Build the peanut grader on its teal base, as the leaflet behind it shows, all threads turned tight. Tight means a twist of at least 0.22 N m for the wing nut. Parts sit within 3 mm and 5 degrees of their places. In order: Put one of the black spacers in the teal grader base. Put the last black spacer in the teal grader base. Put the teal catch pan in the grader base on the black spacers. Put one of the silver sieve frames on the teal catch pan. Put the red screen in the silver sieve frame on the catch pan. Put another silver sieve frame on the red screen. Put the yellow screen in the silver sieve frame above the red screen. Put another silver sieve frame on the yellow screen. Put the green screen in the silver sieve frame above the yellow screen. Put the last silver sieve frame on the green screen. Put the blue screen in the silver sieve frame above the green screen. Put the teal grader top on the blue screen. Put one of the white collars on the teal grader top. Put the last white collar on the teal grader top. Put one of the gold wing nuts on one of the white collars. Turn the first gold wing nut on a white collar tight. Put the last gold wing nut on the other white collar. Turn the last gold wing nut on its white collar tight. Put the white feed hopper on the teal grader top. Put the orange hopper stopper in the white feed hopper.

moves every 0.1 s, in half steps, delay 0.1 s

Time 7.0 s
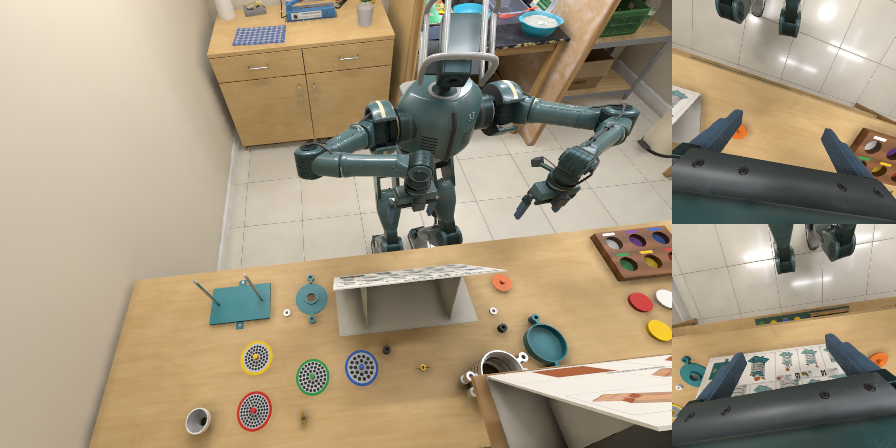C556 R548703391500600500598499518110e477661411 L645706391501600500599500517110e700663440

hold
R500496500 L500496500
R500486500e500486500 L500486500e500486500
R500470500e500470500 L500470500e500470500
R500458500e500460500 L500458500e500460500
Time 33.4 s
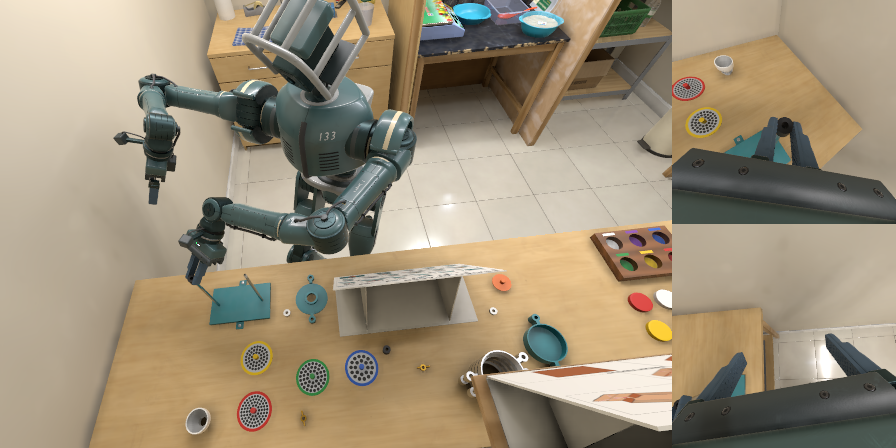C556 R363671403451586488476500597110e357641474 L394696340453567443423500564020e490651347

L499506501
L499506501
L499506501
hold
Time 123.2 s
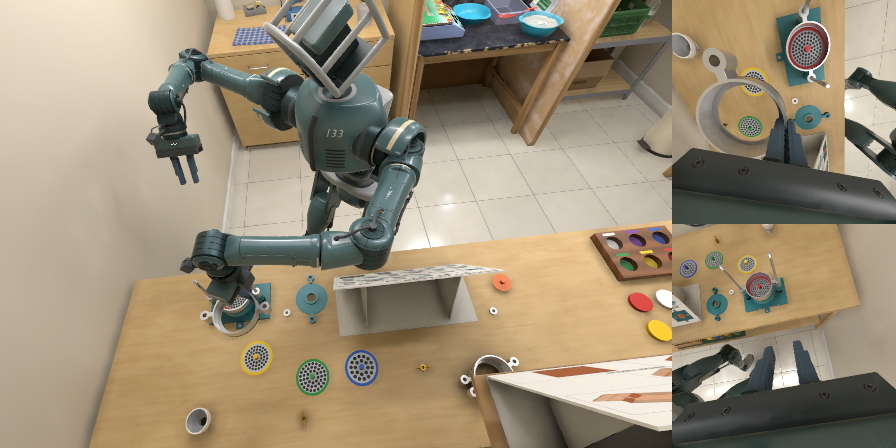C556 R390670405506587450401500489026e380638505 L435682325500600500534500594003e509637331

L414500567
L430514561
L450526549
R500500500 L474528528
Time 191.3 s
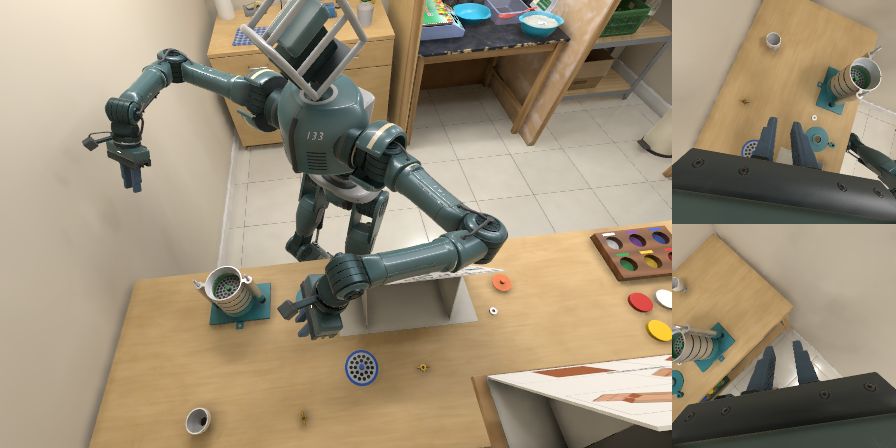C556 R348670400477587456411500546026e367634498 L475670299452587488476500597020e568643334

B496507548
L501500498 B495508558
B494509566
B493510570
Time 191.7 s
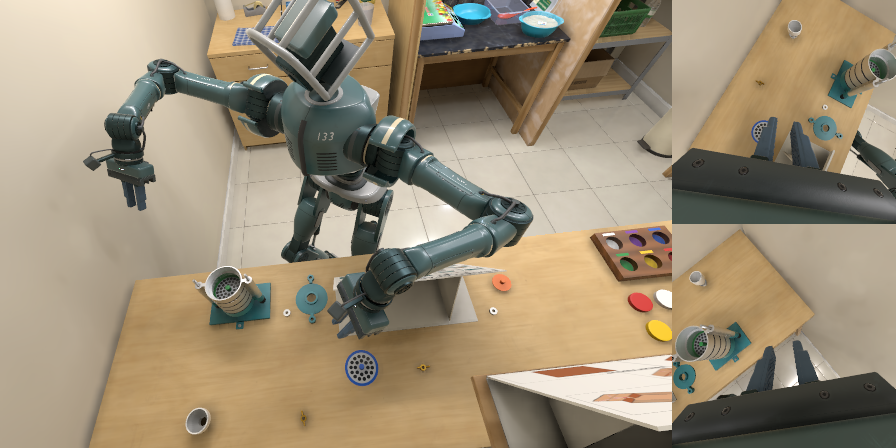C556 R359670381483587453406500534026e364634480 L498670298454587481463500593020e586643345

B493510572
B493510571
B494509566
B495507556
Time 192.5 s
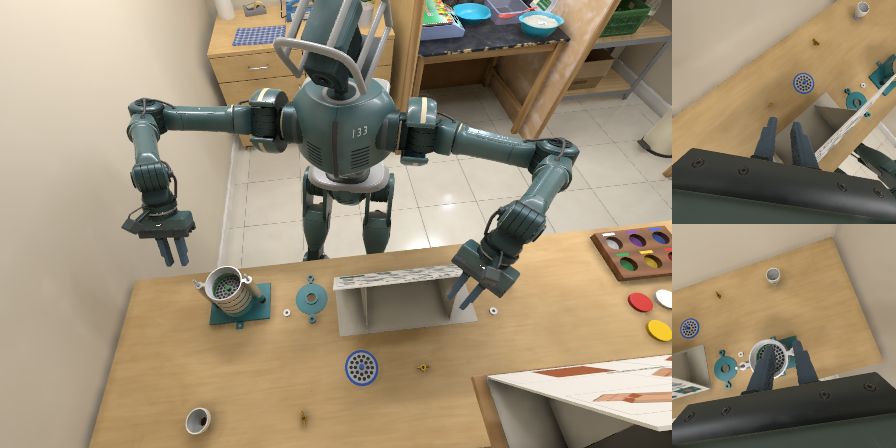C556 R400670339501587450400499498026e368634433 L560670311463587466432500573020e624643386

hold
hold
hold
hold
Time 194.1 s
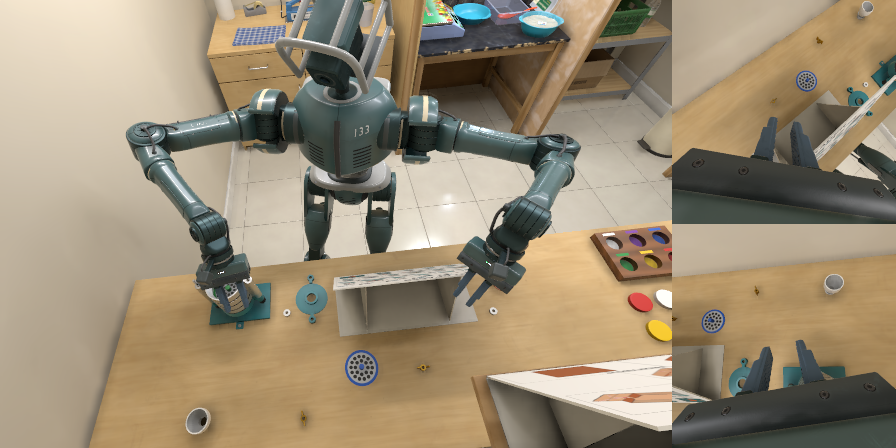C556 R434692317515584447404499472034e378632405 L561670312464587465431500572020e625642388

R595560449494472496500
R596560451494472496500e555528432
R596560451494472496500e562534433
R597562453494474496500e565542438
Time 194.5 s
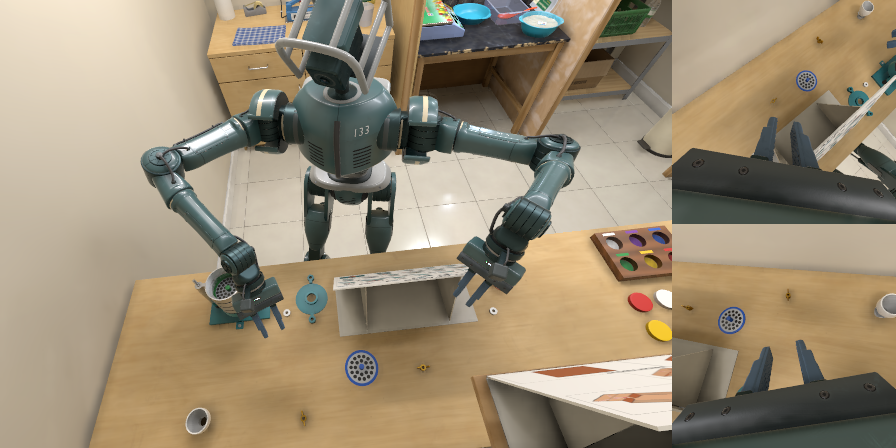C556 R455705306528581448412500452034e390638389 L561670312464587465431500572020e625642388

R596560456493474495500e569548442
R597560457493474495500
R596558460494476496500
R598560464494478496500
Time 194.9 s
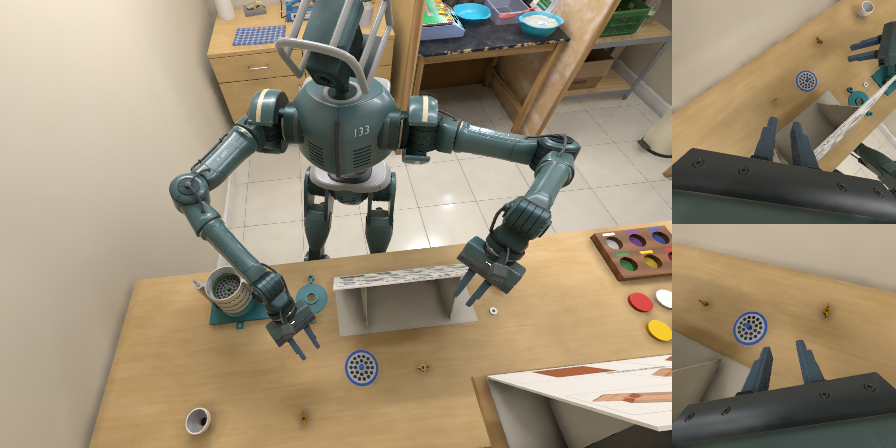C556 R477719297541578452423500436034e405649376 L561670312464587465431500572020e625642388

R597560471496480496500
R595560479496482497500
R587552490496486497500
R572542500496490497500
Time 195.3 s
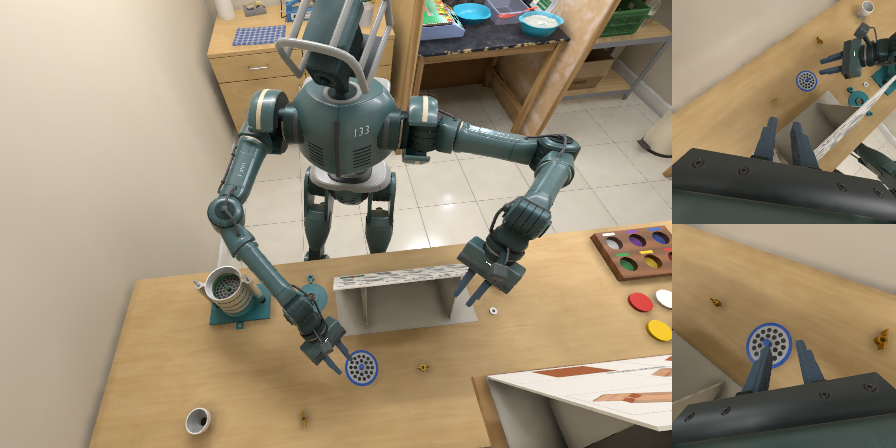C556 R498732291549575456433500425034e424664369 L561670312464587465431500572020e625642388

R547526503
R529516503
R512508501
R504504500
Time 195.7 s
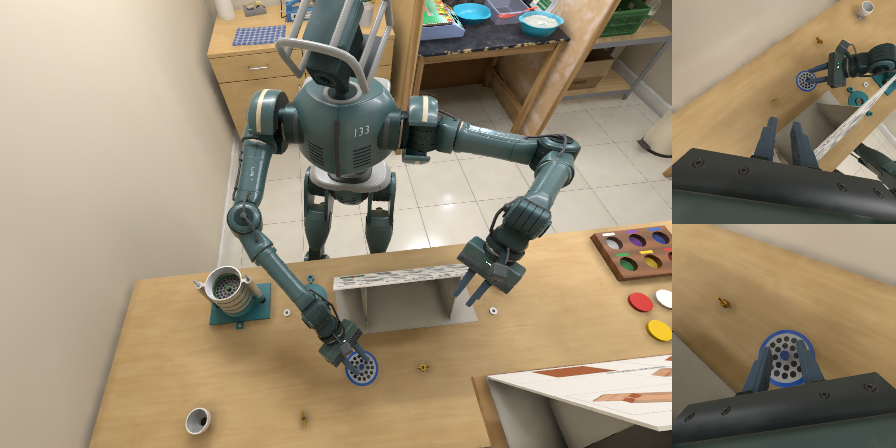C556 R507737291551574457436500423034e434670369 L561670312464587465431500572020e625642388

hold
hold
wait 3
R498514501500498500500
R497526504
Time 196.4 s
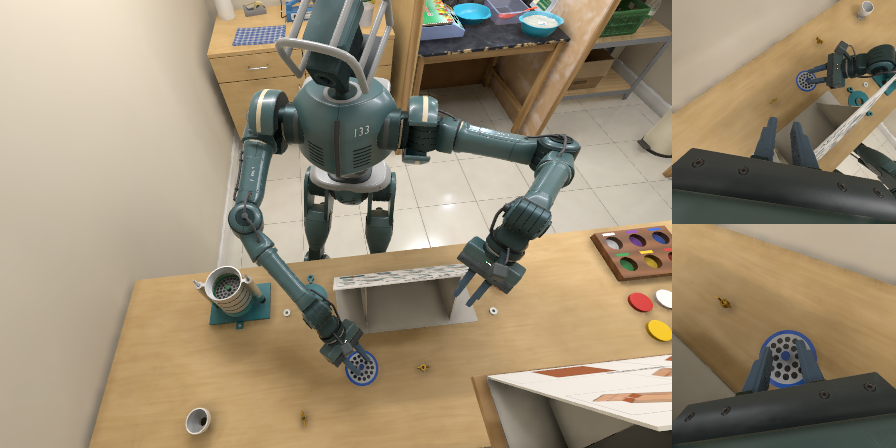C556 R507738291551574457436500423034e435671369 L561670312464587465431500572020e625642388

R499528503
R501522502
R500512500
hold
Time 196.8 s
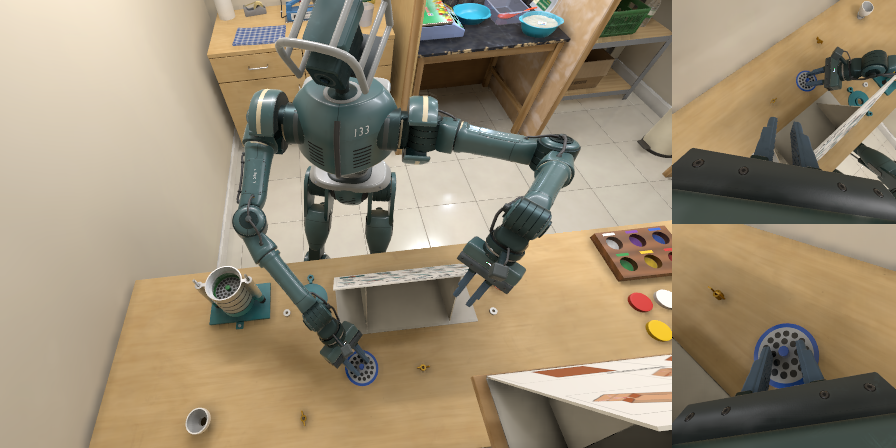C556 R507744292552574457436500423034e436675370 L561670312464587465431500572020e625642388

hold
R501500502501500502466
hold
hold
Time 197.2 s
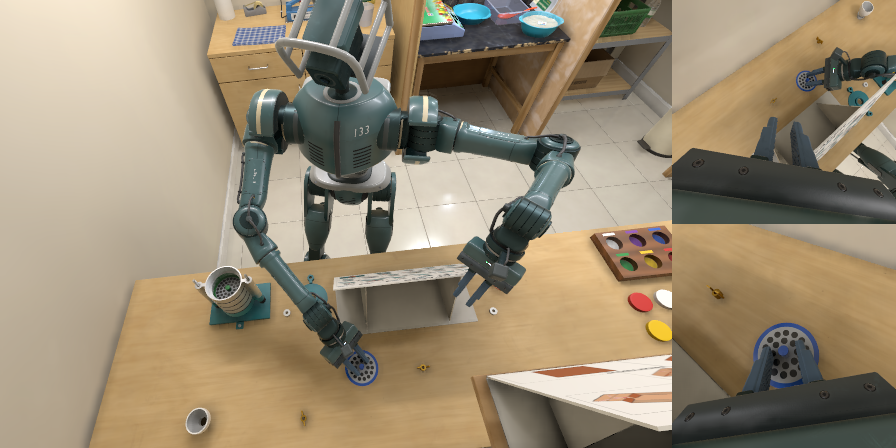C556 R507744292551575457436500423028e437675370 L561670312464587465431500572020e625642388

hold
hold
hold
hold
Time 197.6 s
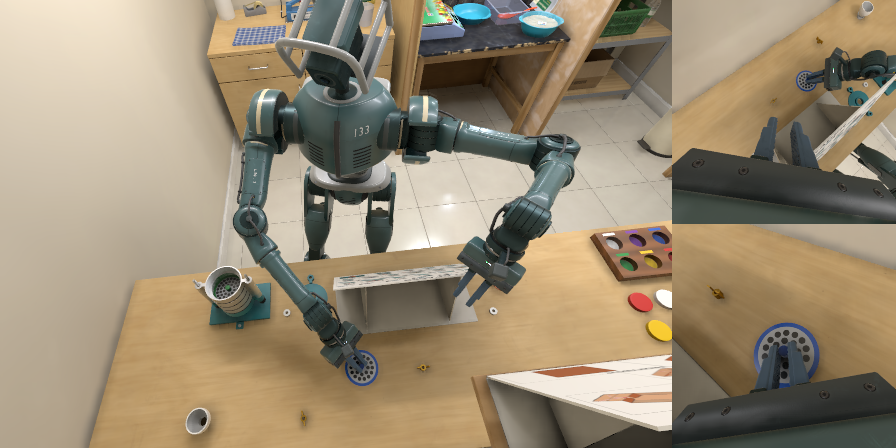C556 R507744292551575457436500423012e437675370 L561670312464587465431500572020e625642388

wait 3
R501502497
hold
hold
R500502500500500500500
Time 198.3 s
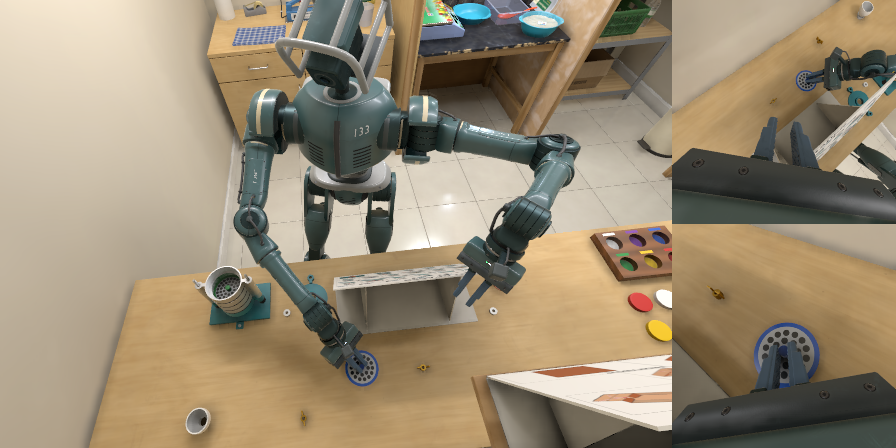C556 R507744292551575458436500423012e437675370 L561670312464587465431500572020e625642388

hold
R498500501
R488492508
R473480518
R452462529499502498500
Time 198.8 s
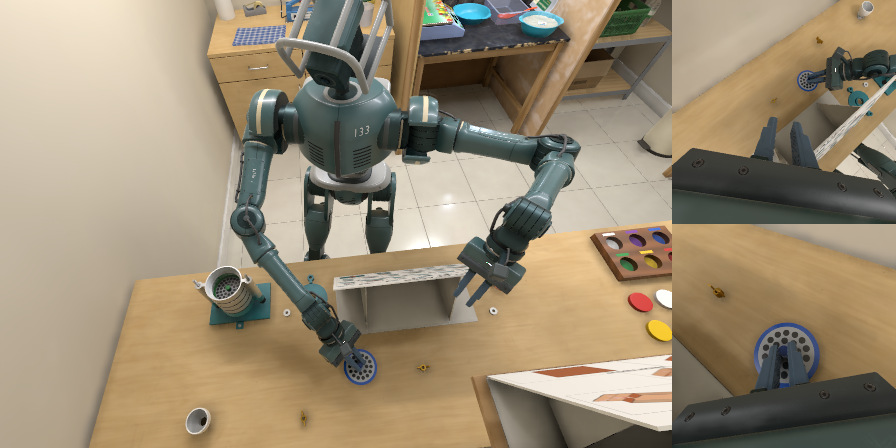C556 R505743293551575458436500423012e435674370 L562670312464587465431500572020e625642388

R430446535
R412434526500504500500
R403430516501506502500e408438526
R402428510502506499500e414446534
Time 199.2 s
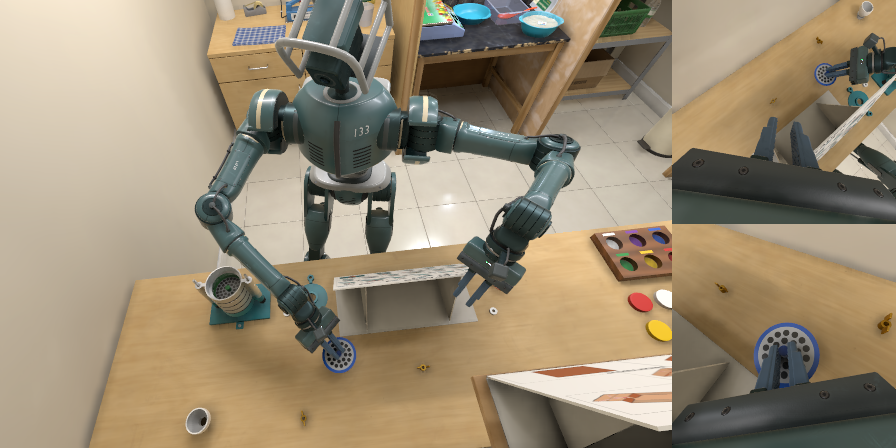C556 R489730299550574455434499425012e416663372 L561670312464587465431500572020e625642388

R399426509502508499500
R398426511500508500500
R399428518500508500500
R398428525500508500500
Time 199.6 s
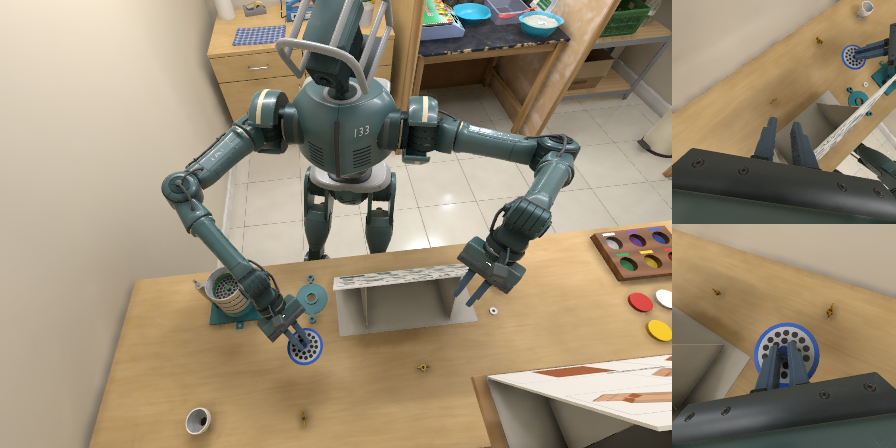C556 R467715302548574453430500429012e398652381 L561670312464587465431500572020e625643388

R402430532500508500500
R404432540500508500500
R403436547503508501500
R406440554503508501500e446476588
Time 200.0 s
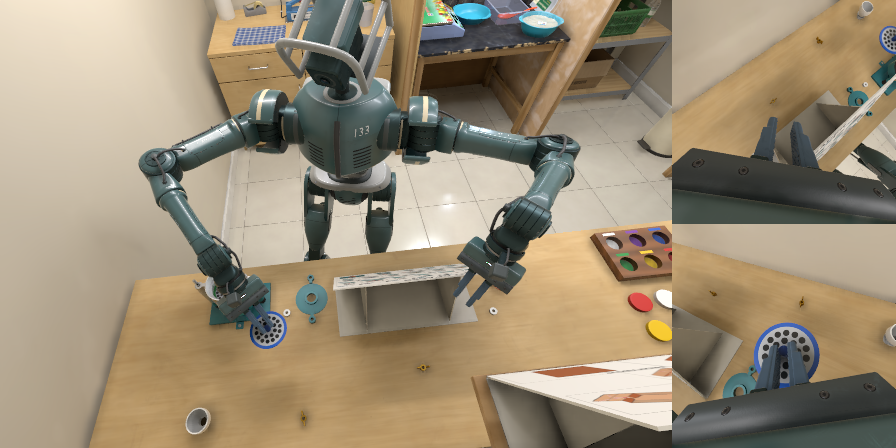C556 R446699310544574450425500433012e382646396 L561670312464587465431500572020e625643388

R412444560500508500500
R415448570500508500500
R413454580500506500500
R419464588502506499500
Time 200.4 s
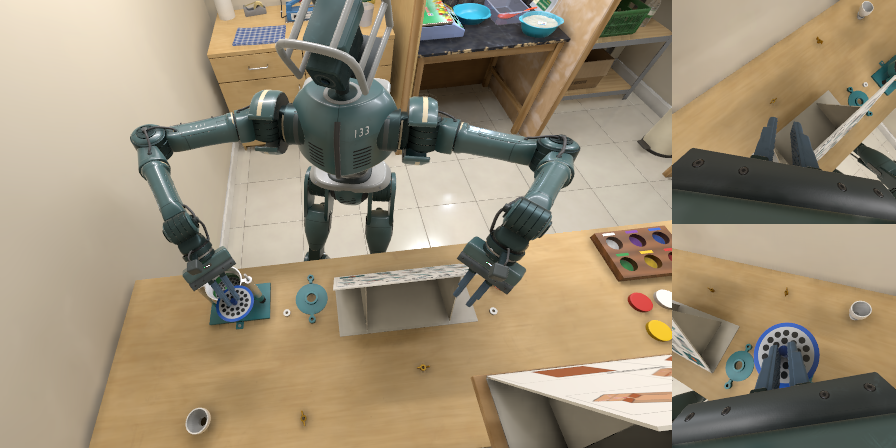C556 R427688325541574447421499438012e371643417 L561670312464587465431500572020e625643388

R425478592502506499500
R441498582
R457518565501502502500
R475528540
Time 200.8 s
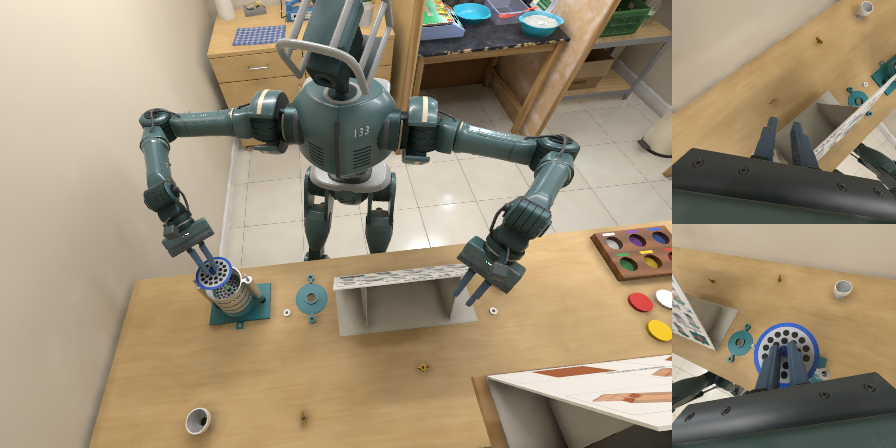C556 R412685343539574446419500441012e366647441 L561670312464587465431500572020e625643388

R489526519
R498516505
hold
hold
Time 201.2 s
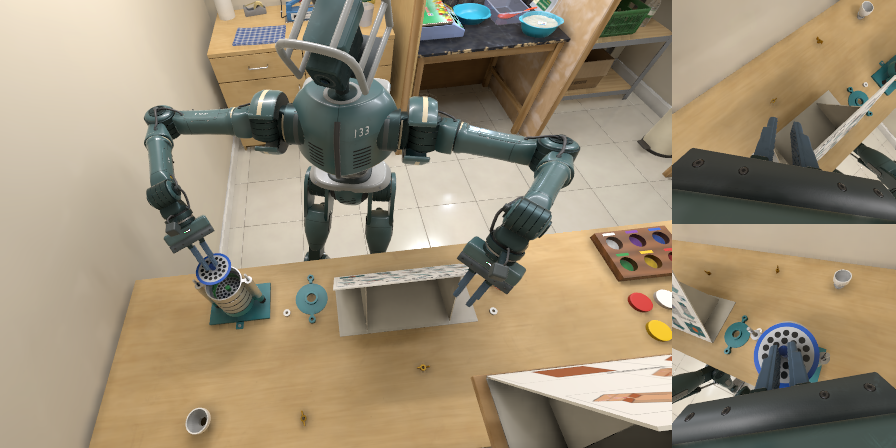C556 R410689347539575446419499441012e366650448 L561670312464587465431500572020e625643388

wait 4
R506516490
R512532480
R515542477
R512544480
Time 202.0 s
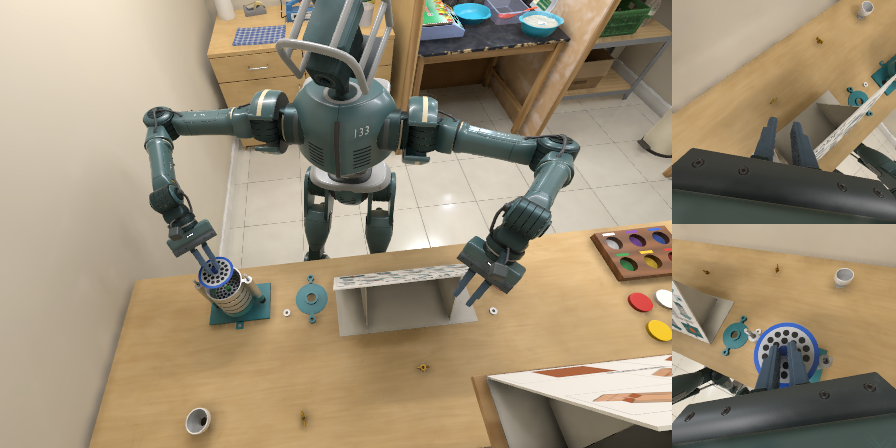C556 R412693345539575446419500441012e366649445 L561670312464587465431500572020e625643388

R508534489
R503520496
R500514500
R500514500
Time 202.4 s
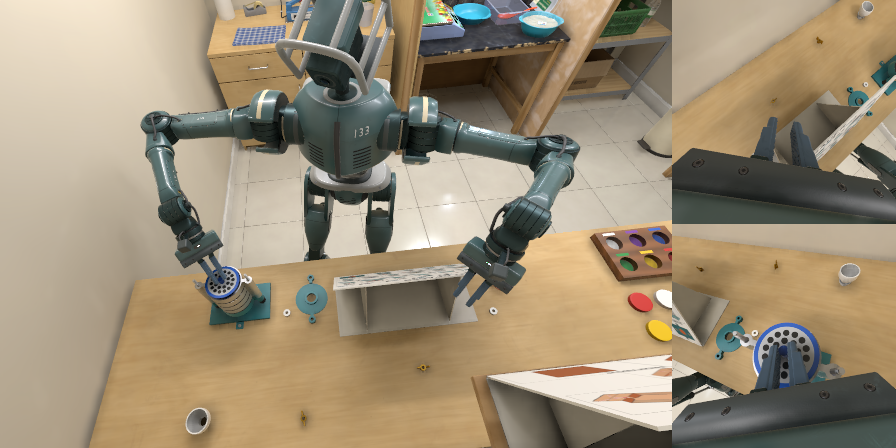C556 R413700342539575446419500441012e366650441 L561670312464587465431500572020e625643388

R500508500
hold
hold
hold
R500514500
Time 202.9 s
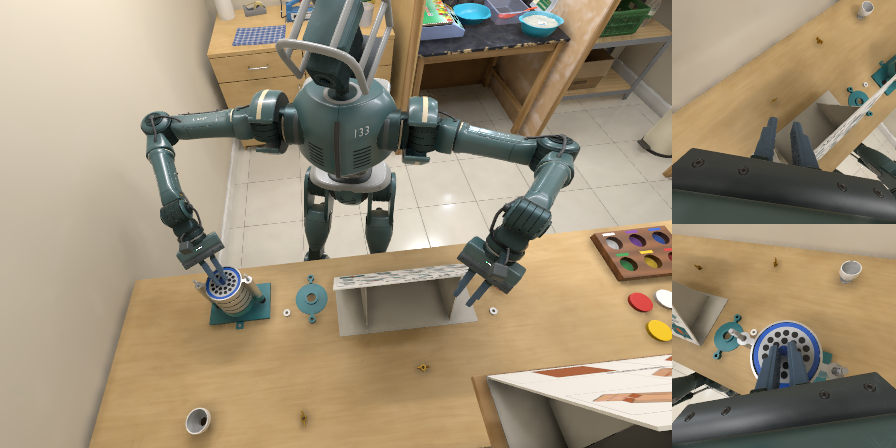C556 R413702342539575446419500441012e366650441 L561670312464587465431500572020e625643388

R500526500e501498497
R500526500e501498497
R500518500e501500497
Re500500500
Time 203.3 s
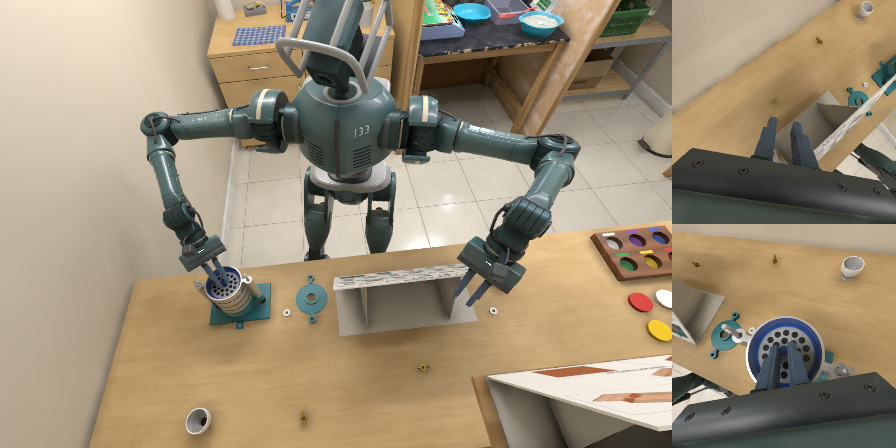C556 R413706342539575446419500441012e366650440 L561670312464587465431500572020e625642388

R500502500
hold
hold
R500502500500500500514
R500500500
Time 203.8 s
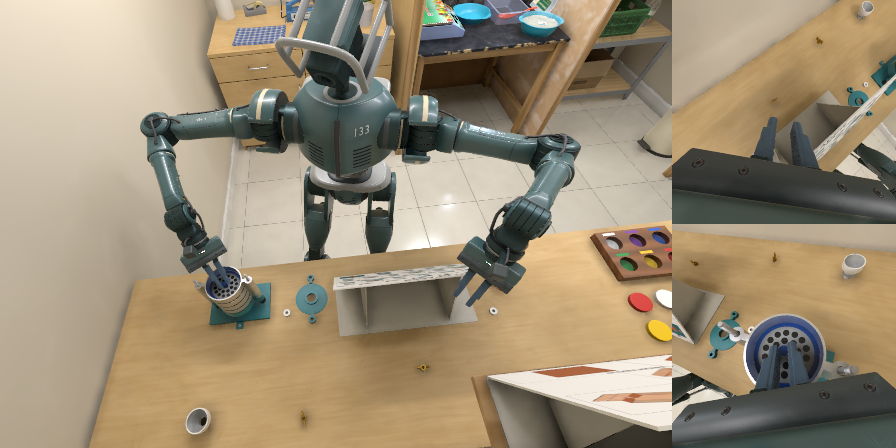C556 R413707342539574446419500441012e366650440 L561670312464587465431500572020e625642388

hold
hold
hold
hold
R500490500
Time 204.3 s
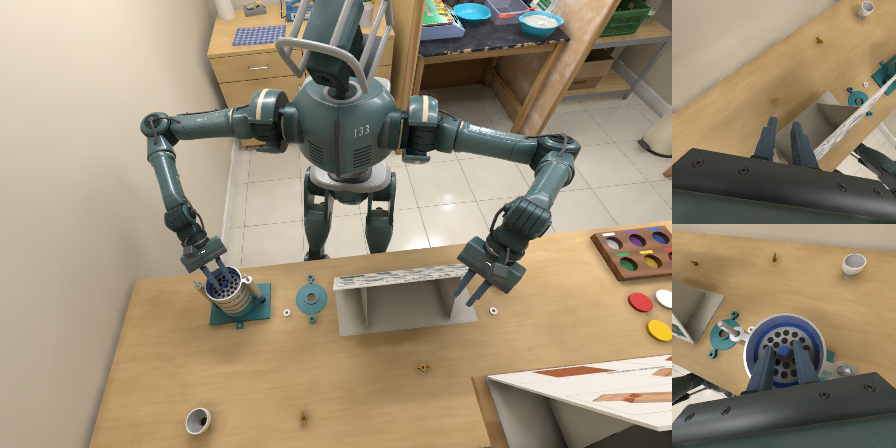C556 R413707342539574446419500441026e366650440 L561670312464587465431500572020e625642388

R503476501501498502500
R516456501502496504534
R540434500504492503500
R568426501506488504500
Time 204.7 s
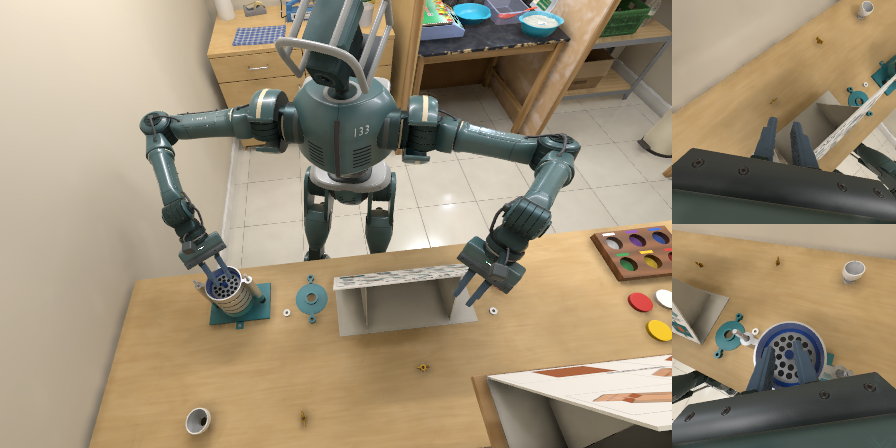C556 R416700342539576447420499440026e366649440 L561670312464587465431500572020e625642388

R590438501506486504500e510468444
R606458502507484505500
R614480503508482507500
R614506503508482507500
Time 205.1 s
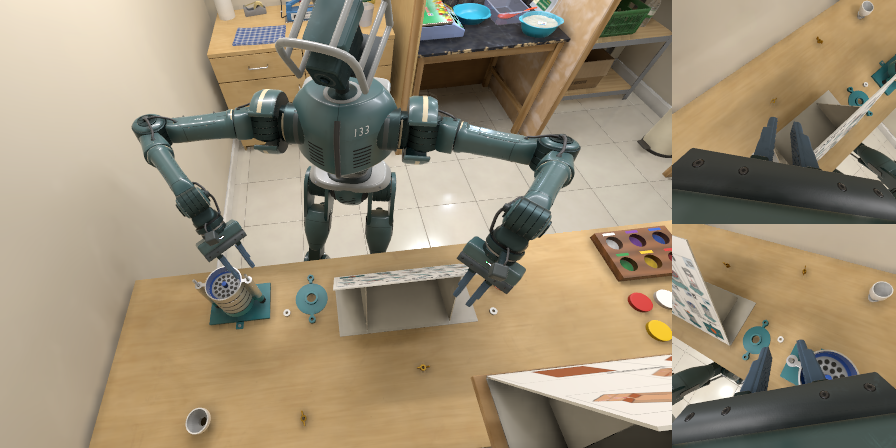C556 R436688343541580456428499431040e368643428 L561670312464587465431500572020e625642388

R611530502508480507500
R601556505506480508500e544490406
R585578504506480508500e546504414
R567592504506480508500e546522423
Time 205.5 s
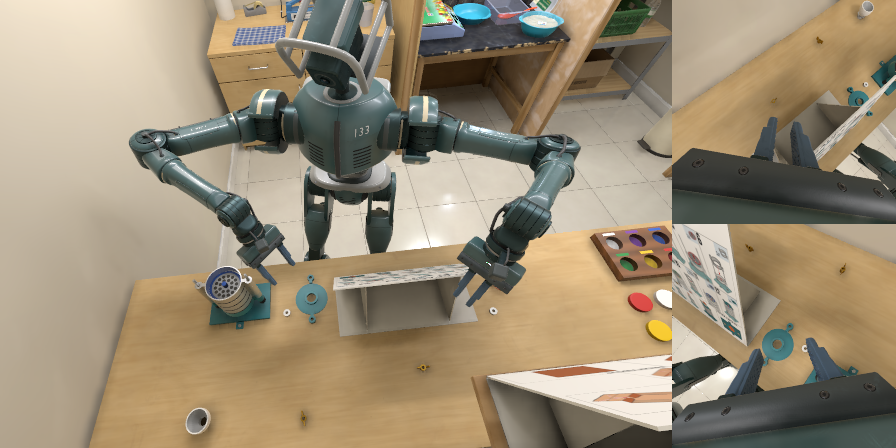C556 R459697344541585467439499421060e376639407 L561670312464587465431500572020e625642388

R552606505506482508500e544532433
R536608504504484507500e540538446
R525610505504484507500
R513600504504486507500
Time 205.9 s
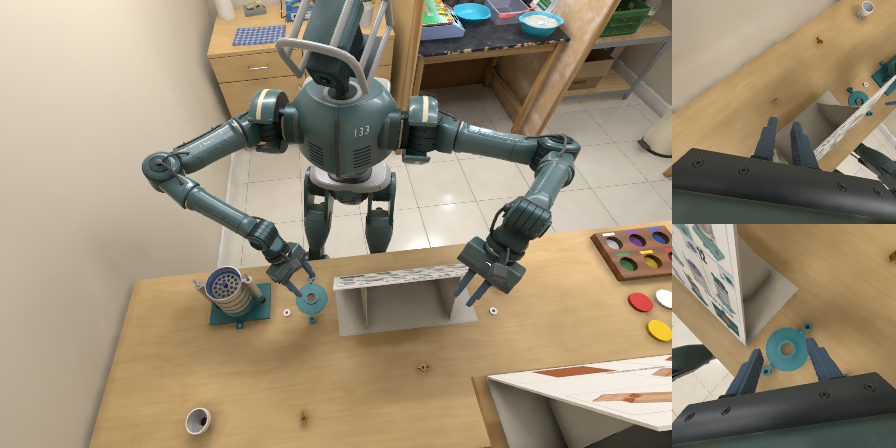C556 R470720344540589477450500413060e386645392 L561670312464587465431500572020e625642388

R506580504503490505500
R503560501501494502500
R501546502501496502500
R501530502
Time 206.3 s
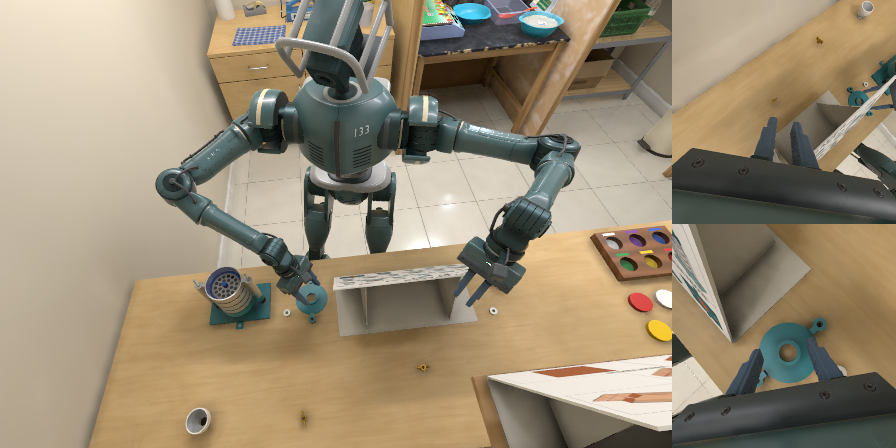C556 R472737345539590481456500410060e391654387 L561670312464587465431500572020e625642388

hold
R500502500
hold
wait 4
R495510498
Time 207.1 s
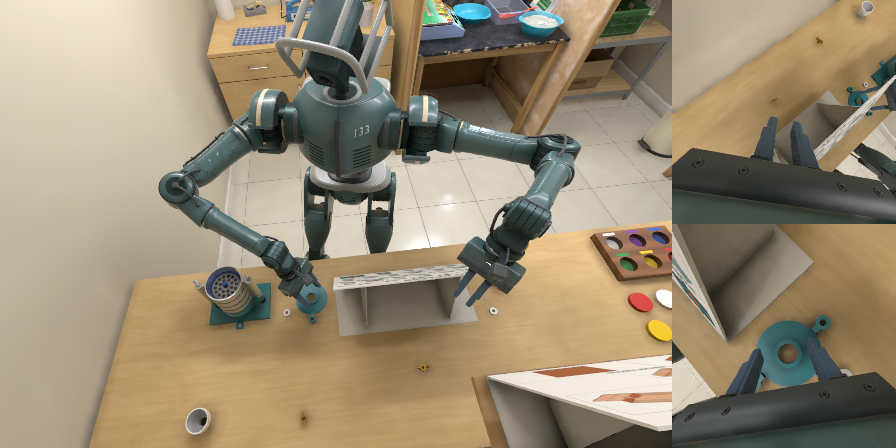C556 R472739345538591482457500410060e392657386 L561670312464587465431500572020e625642388

R492520497500498500500
R495522498
R499518498e506504495
hold
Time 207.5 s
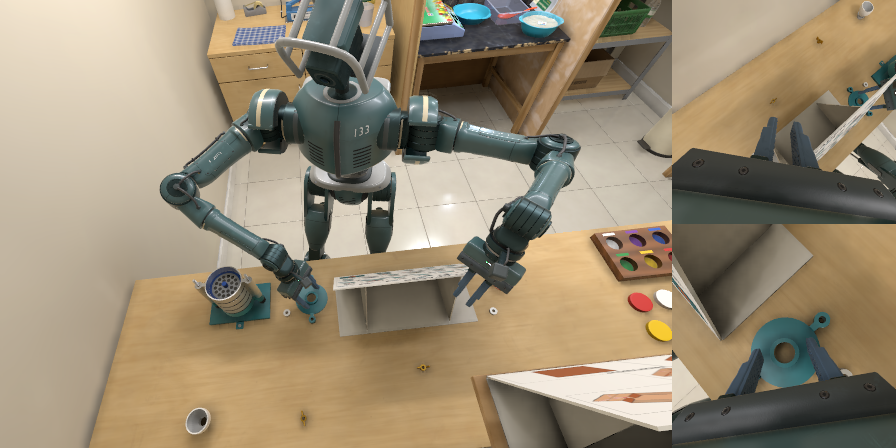C556 R470743344538591482457500410060e392658386 L561670312464587465431500572020e625642388

R500502500
hold
R500502500500500500460
R500500500500500500460
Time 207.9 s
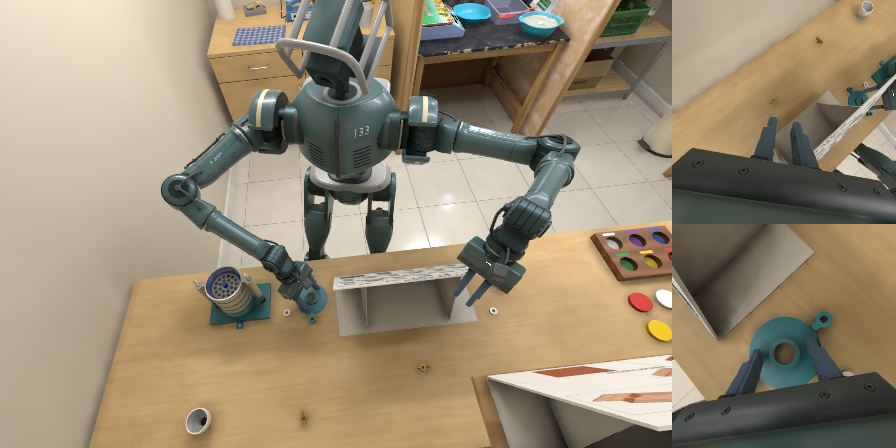C556 R471744344538591482457500410060e392658386 L561670312464587465431500572020e625643388

R500500500500500500460
R500500500500500500460
R500500500500500500460
R500500500500500500490
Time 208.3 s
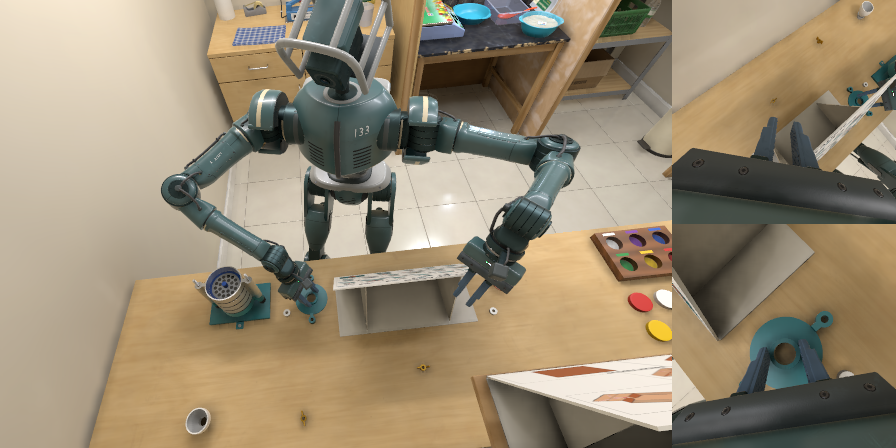C556 R471744344538591482457500409041e392658386 L561670312464587465431500572020e625643388

R500500500500500500490
R500500500500500500490
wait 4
R500482500
R500460500
R497432499500502500500
R496410500500504500500
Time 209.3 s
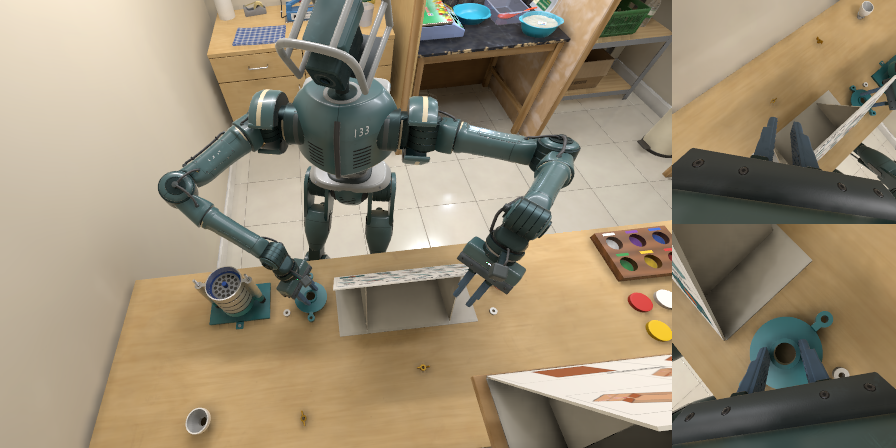C556 R471738344538591482457500410041e391656386 L561670312464587465431500572020e625643388

R492392497500518500500e482440518
R489390496500534500500e485436519
R481386498500550500500e480436528
R473388500500560500500e483444529
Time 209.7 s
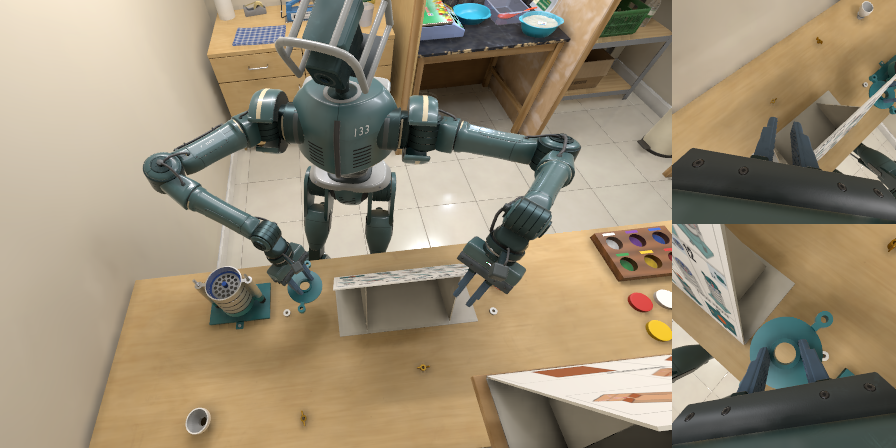C556 R468715344534591475441500419041e387644390 L561670312464587465431500572020e625642388

R464392500500564500500e483444533
R452392502499570498500e489444535
R439406508499572498500e483452542
R422416510500574500500e481458548
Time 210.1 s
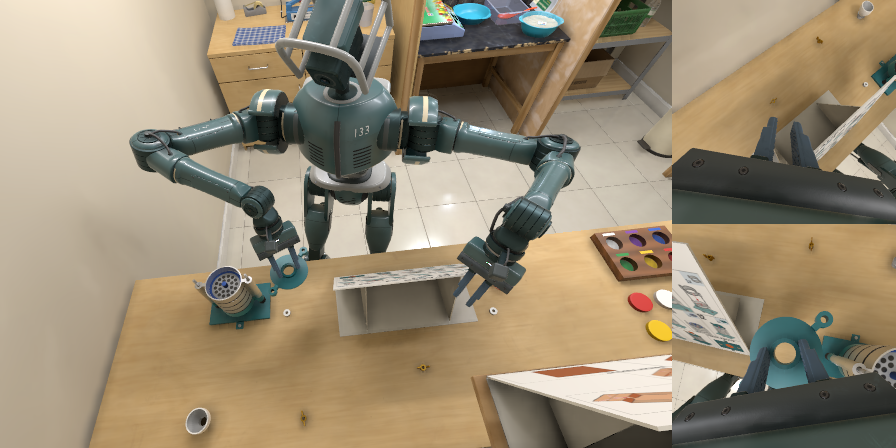C556 R459691345518590461409500458041e384632398 L561670312464587465431500572020e625643388

R403440516502572499500e474478556
R390464518500570500500e468494561
R387492521500564500500
R392512521501556502500
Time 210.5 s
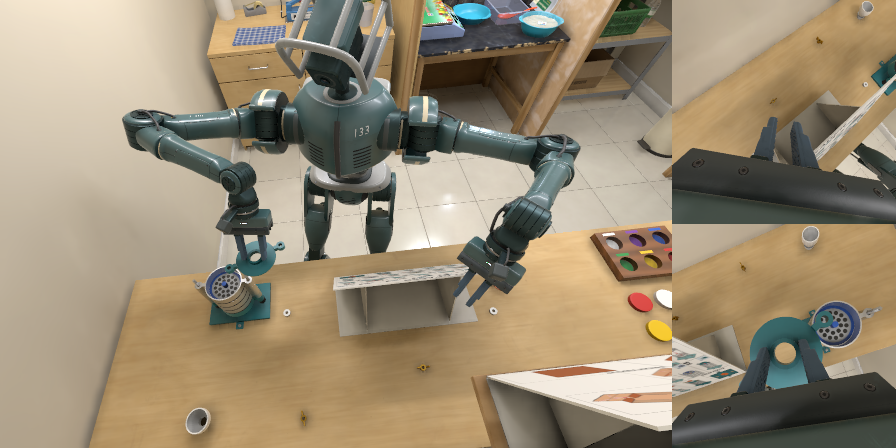C556 R438680349496590457401501510041e378626410 L561670312464587465431500572020e625643388

R410524517501542502500
R433528514501530502500
R454524510501520502500
R471516506500510500500
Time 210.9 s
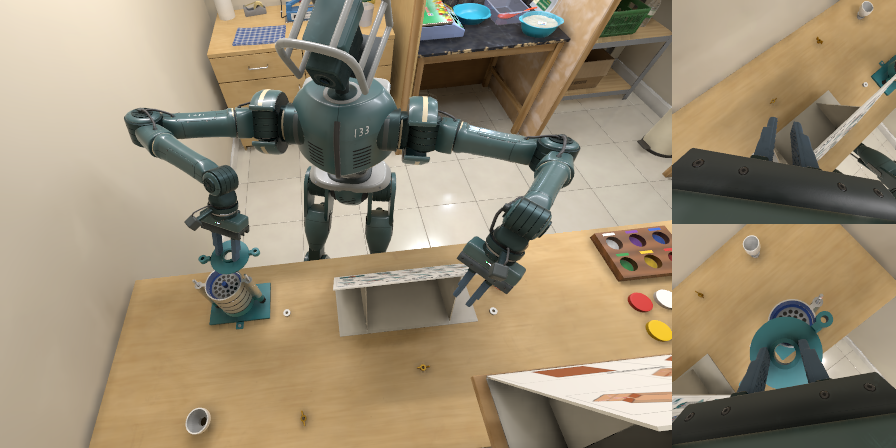C556 R420685352484591461408500539041e372632420 L561670312464587465431500572020e625643388

R487508502500504500500
hold
hold
hold
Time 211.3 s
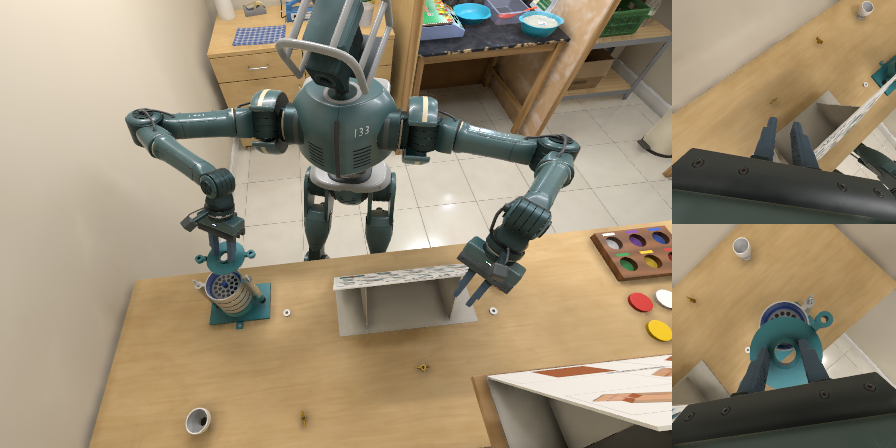C556 R418686353482591461409500542041e371634422 L561670312464587465431500572020e625643388

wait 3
R488508477
R476518454e505496484
R474524448500498500500
R480522456
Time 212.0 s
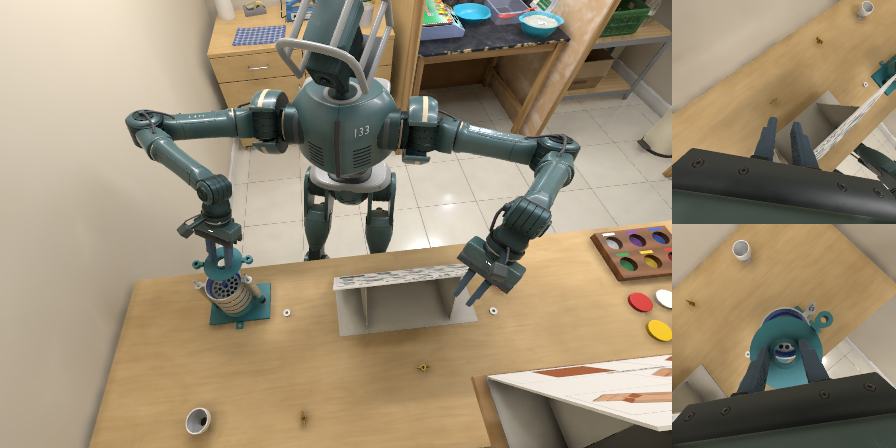C556 R415688348482591462409500542041e371634420 L561670312464587465431500572020e625643388

R487520475
R496516493
R500514500
R500512500
